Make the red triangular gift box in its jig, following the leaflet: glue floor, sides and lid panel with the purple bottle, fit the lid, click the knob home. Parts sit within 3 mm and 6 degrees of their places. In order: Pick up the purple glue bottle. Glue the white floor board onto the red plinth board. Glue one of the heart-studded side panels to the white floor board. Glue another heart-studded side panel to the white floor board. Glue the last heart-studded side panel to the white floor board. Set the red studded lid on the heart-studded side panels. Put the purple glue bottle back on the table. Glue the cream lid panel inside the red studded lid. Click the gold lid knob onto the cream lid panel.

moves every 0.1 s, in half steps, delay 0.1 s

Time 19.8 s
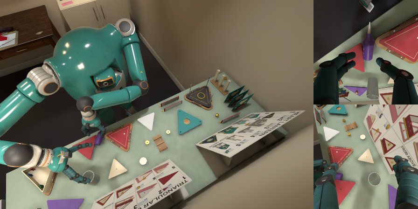C558 R420668289556582508514500401126t500425646i512574647m488574647e319641305 L407699334486597481598512486049t500533646i512469647m488468647e471668388

hold
L502518502e510498503
L504538502502498500500e518496503
L504550500e516504507
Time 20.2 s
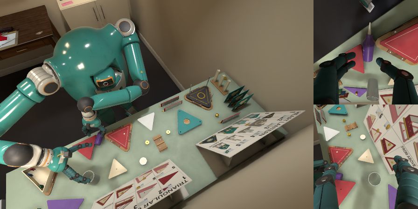C558 R420667289557582508514500401126t500425646i512574647m488574647e319641305 L407702334486597481598512486049t500533646i512469647m488468647e472668388

L502552500
L500544500500498500500
L500534498
L500522498
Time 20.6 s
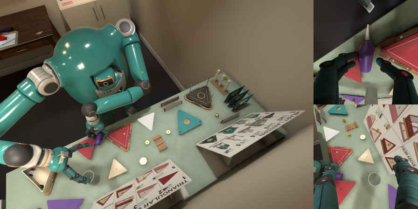C558 R420667289557582508514500401126t500425646i512574647m488574647e319641305 L408712334486597481599512488049t500533646i512469647m488468647e474670390

L500512498
hold
hold
Lt500496500i500505500m500505500
Lt500495500i500506500
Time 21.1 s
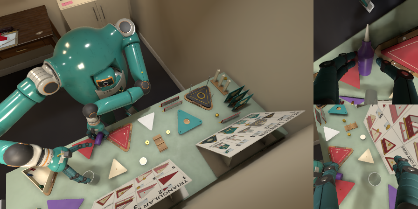C558 R420667289556582508514500401126t500425646i512574647m488574647e319641305 L408714334486597481599512488048t500533645i512469647m488468647e473671390

L498504500500500502500i500506500m500506500
Lt500495500i500506500m500506500
Lt500495500i500506500m500506500
Lt500495500i500506500m500506500
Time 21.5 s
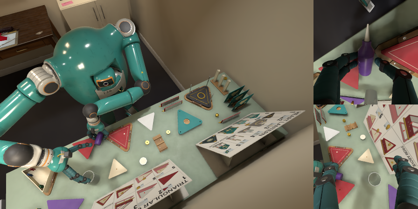C558 R421668289556582508514500401126t500425646i512574647m488574647e319641305 L407714334486597481599512488037t500529645i512475647m488474647e473671390

Lt500501500i500501500m500502500
Lt500496499i500504499m500503499
Lt500491498i500507498m500506498
Lt500488496i500509497m500508497
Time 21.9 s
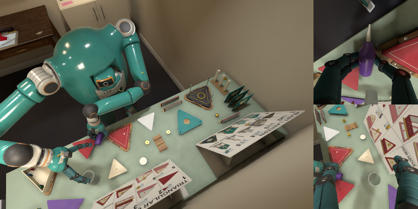C558 R420667289556582508514500401126t500425646i512574647m488574647e319641305 L407714334486597481598512488033t500527646i512478647m488477647e473671391

hold
Lt500488497i500509497m500509498
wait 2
L500488500
L500472500
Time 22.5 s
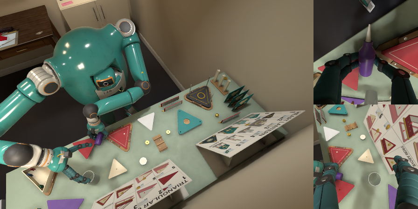C558 R420667289556582508514500401126t500425646i512574647m488574647e319641305 L407714334486597481598512488031t500526645i512478647m488478647e473671391

L500452500
L502438500500502500500
L510430505494506502500
L524430508488512505500
